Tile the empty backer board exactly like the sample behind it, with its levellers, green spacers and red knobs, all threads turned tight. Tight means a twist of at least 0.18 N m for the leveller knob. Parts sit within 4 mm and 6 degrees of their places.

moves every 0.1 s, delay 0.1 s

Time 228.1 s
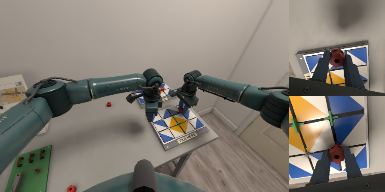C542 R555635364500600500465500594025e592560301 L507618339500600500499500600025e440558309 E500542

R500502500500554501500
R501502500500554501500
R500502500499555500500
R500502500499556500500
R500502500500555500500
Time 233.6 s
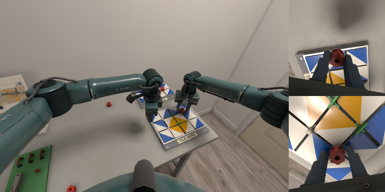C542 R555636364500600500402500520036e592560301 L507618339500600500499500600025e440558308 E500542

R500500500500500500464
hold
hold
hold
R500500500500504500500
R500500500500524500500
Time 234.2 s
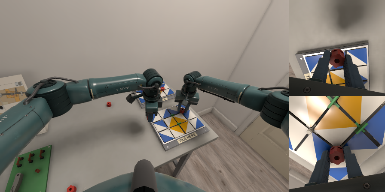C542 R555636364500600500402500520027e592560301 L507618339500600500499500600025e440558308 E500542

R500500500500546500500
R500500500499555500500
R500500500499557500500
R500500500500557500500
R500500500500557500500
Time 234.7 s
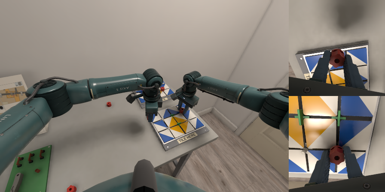C542 R555636364500600500446500584027e591561301 L507618339500600500499500600025e440558308 E500542

R500500500500557501500
R500500500500558501500
R500500500499557500500
R500500500499557500500e499499501
R500500500500556500500
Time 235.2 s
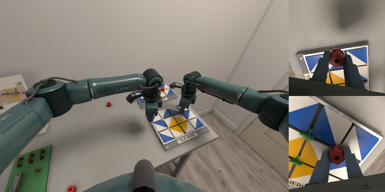C542 R555636364500600500551500586027e591563301 L507618339500600500499500600025e439558308 E500542

R500500500500558500500
R500500500500558501500
R500500500500556501500
R500500500500557500500
R500500500499557500500
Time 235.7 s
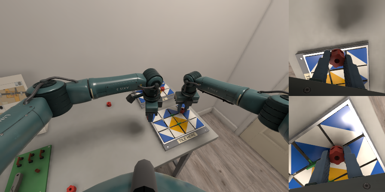C542 R555636364500600500600500495027e592563300 L507617339500600500499500600025e440558308 E500542

R500500500499558500500
R500500500500557500500
R500500500500557500500
R500500500500558501500
R500500500500558501500
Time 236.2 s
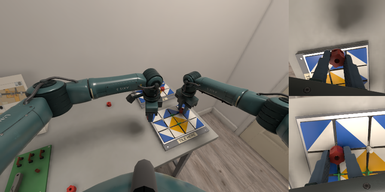C542 R555636364500600500543500410027e591565300 L507617339500600500499500600025e439558308 E500542

R500500500499557500500
R500500500499557500500
R500500500500554500500
R500500500500534501500
hold
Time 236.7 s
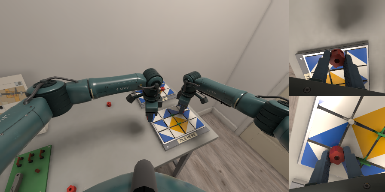C542 R555636364500600500441500419027e591567299 L507617339500600500499500600025e440558308 E500542

hold
hold
R500499500500500500510
hold
hold
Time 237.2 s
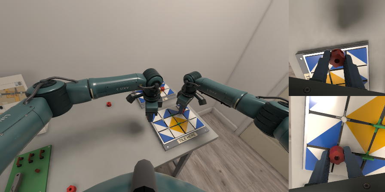C542 R555636364500600500433500426032e591568299 L507617339500600500499500600025e439558308 E500542

hold
R500501500500487500500
R500501500501464499500
R500500500501448499500
R500500500500444500500
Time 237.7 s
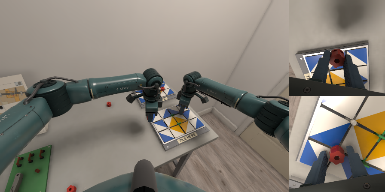C542 R555636364500600501463501407037e591567299 L507617339500600500499500600025e440558308 E500542

R500500500500443500500
R500500500501443500500
R500500500501443500500
R500500500500442499500
R500500500500443499500
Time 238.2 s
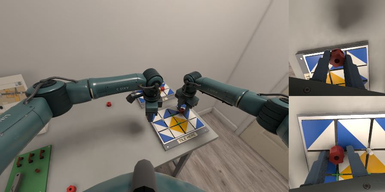C542 R555636364500600500566500424037e591565300 L507617339500600500499500600025e439558308 E500542

R499500500501443500500
R500500500501443500500
R500500500500444500500
R500500500500442500500
R500500500501443500500
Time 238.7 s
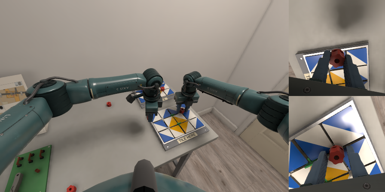C542 R555636364500600500594500534037e591563300 L507617339500600500499500600025e440558308 E500542

R500500500501444500500
R500500500501443499500
R500500500501443499500
R500499500500444500500
R500500500500443500500
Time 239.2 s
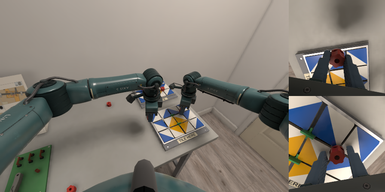C542 R555636364500600501524499597037e592562301 L507617339500600500499500600025e440558308 E500542

R500501500500443500500
R500500500500443499500
R500499500501443499500
R500500500501443500500
R501500500500443500500
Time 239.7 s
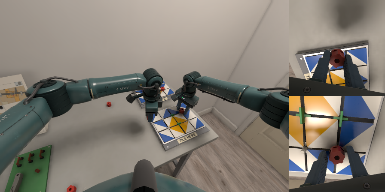C542 R555636364500600501425500566037e591561301 L507617339500600500499500600025e440558308 E500542

R500500500500457500500
R499500500500479500500
hold
R500500500500499500500
hold
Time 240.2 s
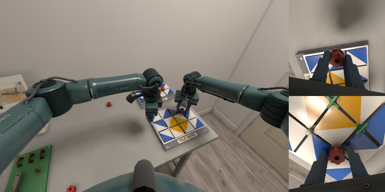C542 R555636364500600500402500521037e591560301 L507617339500600500499500600025e440558308 E500542

hold
R500500500500501500463
hold
hold
hold
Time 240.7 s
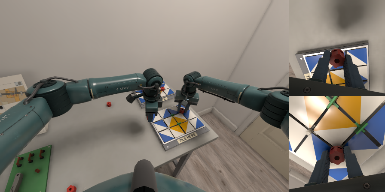C542 R555636364500600500402500521027e591560301 L507617339500600500499500600025e440558308 E500542

R500500500500513500500
R500500500500536500500
R500500500499552500500
R500500500499556500500
R500500500500556500500
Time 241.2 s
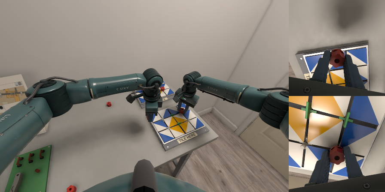C542 R555636364500600500430500572027e591561301 L507617339500600500499500600025e440558308 E500542

R501500500500557500500
R501500500500557501500
R500500500499557501500
R500500500499557500500
R500500500500556500500e500498501
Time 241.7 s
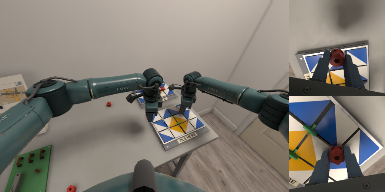C542 R555636364500600500531500595027e591562301 L507617339500600500499500600025e440558308 E500542

R500500500500556500500
R500500500499557500500
R500501500499558500500
R500500500500557500500
R500500500500557500500
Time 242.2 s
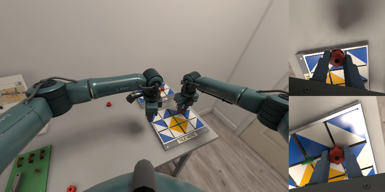C542 R555636364500600500599500517027e591563301 L507618339500600500499500600025e440558308 E500542

R500500500500557501500
R500500500500557501500
R500500500500557500500
R500500500499557500500
R500500500499557501500
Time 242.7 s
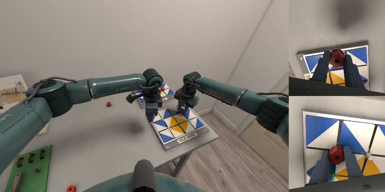C542 R555636364500600500561500421027e591565300 L507618339500600500499500600025e440558308 E500542

R500500500500558501500
R500500500500557500500
R500500500500557500500
R500500501499557500500
R500500501500543500500
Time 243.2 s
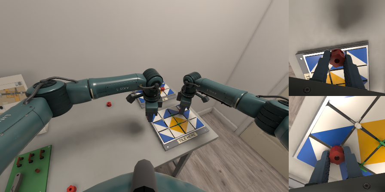C542 R555637364500600500457500410027e591567299 L507618339500600500499500600025e440558308 E500542

R500500500500521500500
hold
hold
R500500501501500500510
hold
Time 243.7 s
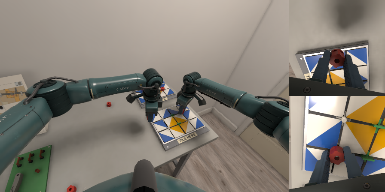C542 R555637364500600500433500426027e590568299 L507618339500600500499500600025e440558308 E500542

R500500500500500500500
hold
R500500500500496500500
R500500500500476500500
R500500499500454500500
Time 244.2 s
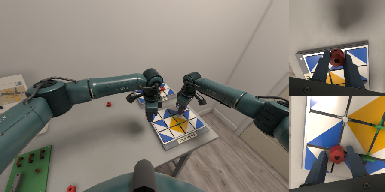C542 R555637364500600500439500421037e590568299 L507618339500600500499500600025e440558308 E500542

R500500500500445500500
R500500500501444500500
R500500500501443500500
R500500500501443499500
R500500500501443499500
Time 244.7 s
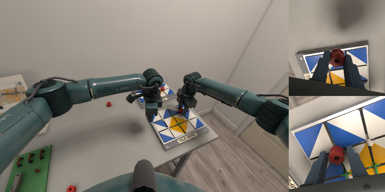C542 R555637364500600500538500408037e591566300 L507618339500600500499500600025e440558308 E500542

R500500500500443500500
R500500500500443500500
R499500500501443500500
R500500500501443500500
R500500500500443499500
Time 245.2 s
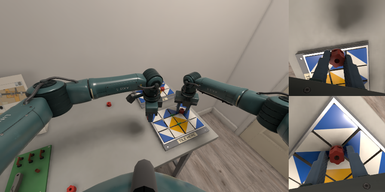C542 R555637364500600500600500502037e591564300 L507618339500600500499500600025e440558308 E500542

R500500500500443499500
R500500500501443500500
R501500500501443500500
R500500500500443500500
R499499500500443500500
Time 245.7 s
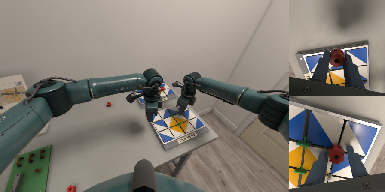C542 R555637364500600500554500584037e591563301 L507618339500600500499500600025e439558308 E500542

R499500500501443500500
R501500500501443500500
R501500500500443499500
R500500500500443499500
R499500500500443500500
